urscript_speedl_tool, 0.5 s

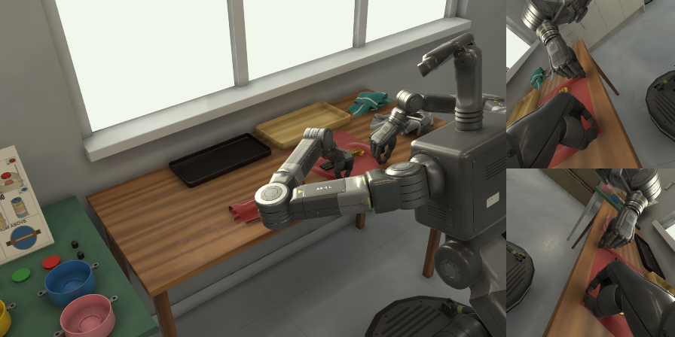R 392 923 1406, -1 100 0, -89 -1 -46, 0, tips 15 39 123, 16 55 124, 6 44 66, -10 42 58, -22 41 53. L 240 923 1310, 1 100 1, -76 1 -65, 0, tips 16 -39 122, 16 -56 124, 6 -44 65, -10 -42 57, -22 -41 53. Base. Camera 937, -3 55 83, 100 6 0

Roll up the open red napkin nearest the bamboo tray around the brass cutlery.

speedl(in_tool([-0.001, 0.004, -0.002, 0.00, 0.00, 0.00]), a=5) # right
rq_move(255) # right
set_thumb([0.000, 0.003, 0.001]) # right
set_index([0.000, -0.002, 0.001]) # right
set_middle([0.000, -0.001, -0.002]) # right
set_ring([0.000, 0.000, -0.002]) # right
set_little([-0.001, 0.000, -0.003]) # right
speedl(in_tool([0.000, -0.005, 0.000, 0.00, 0.00, 0.00]), a=5) # left
rq_move(255) # left
set_thumb([0.000, -0.002, 0.000]) # left
set_index([0.000, 0.002, -0.002]) # left
set_middle([0.000, 0.000, 0.000]) # left
set_ring([0.000, 0.000, 0.000]) # left
set_little([0.000, 0.000, 0.000]) # left
set_base([0.000, 0.000, 0.000])
